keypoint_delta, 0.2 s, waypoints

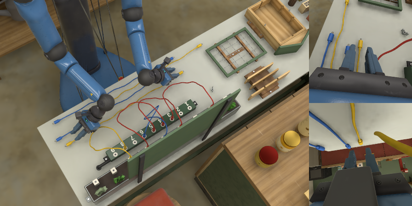R -266 1564 465, -62 64 -46, 60 0 -80, 26. L 183 1562 787, 63 64 44, 57 0 -82, 26. Base. Camera 1620, 5 93 37, 100 -6 0

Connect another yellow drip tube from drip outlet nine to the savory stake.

R493502495501501499501500499 L507502505499501498500501498 B499500500
